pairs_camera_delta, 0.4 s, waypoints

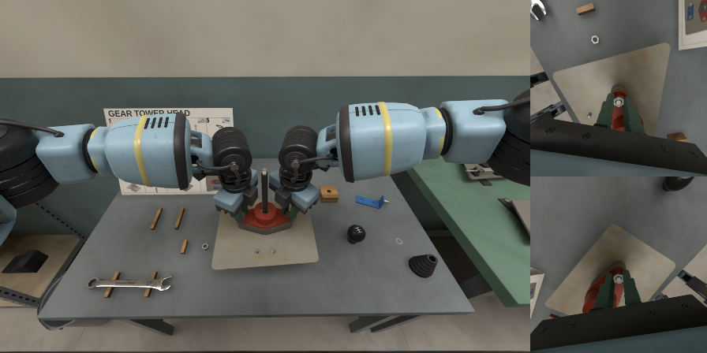R 63 96 524, -1 70 71, 70 51 -50, 16. L -62 97 523, 1 69 72, 45 -65 62, 18. Base. Head 0 46. Camera 1336, 0 -70 -72

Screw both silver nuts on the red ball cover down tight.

R: position x=+0 y=+0 z=+0 rotation rx=+0.0 ry=-0.1 rz=-0.1 grip=-8 | L: position x=+0 y=+0 z=+0 rotation rx=-0.1 ry=+10.0 rz=+10.2 grip=-4 | base forward=+0 left=+0 turn_left=+0.0
